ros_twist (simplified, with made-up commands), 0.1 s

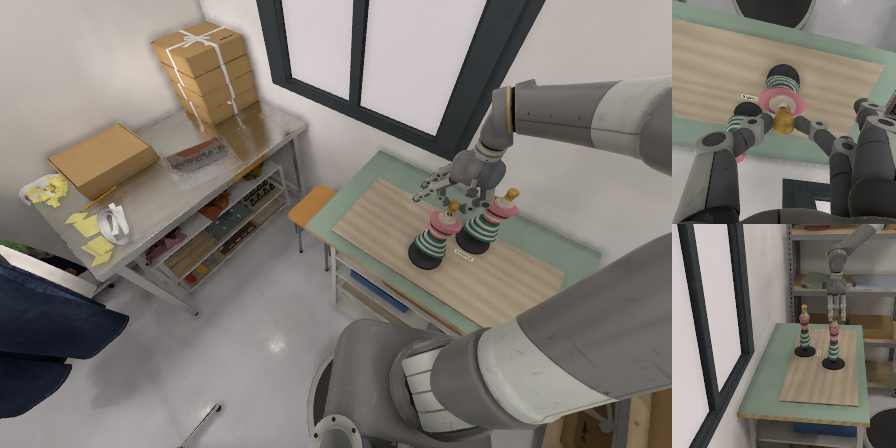R 506 -67 316, 0 0 -100, 31 95 0, 26, tips 0 -26 175, 30 99 175, 0 23 177, -30 95 176. Base. Camera 10 170 868, 55 11 -83, 19 -98 0

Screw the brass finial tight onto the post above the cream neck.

twist: {linear: {x: 0.003, y: -0.019, z: -0.026}, angular: {x: 0.00, y: 0.00, z: 0.00}}
gripper: {position: 0.011}
thumb: {thumb_x: 0.000, thumb_y: 0.000, thumb_z: 0.000}
index: {index_x: 0.000, index_y: 0.000, index_z: 0.000}
middle: {middle_x: 0.000, middle_y: 0.000, middle_z: 0.000}
ring: {ring_x: 0.000, ring_y: 0.000, ring_z: 0.000}
cmd_vel: {linear: {x: 0.000, y: 0.000}, angular: {z: 0.00}}
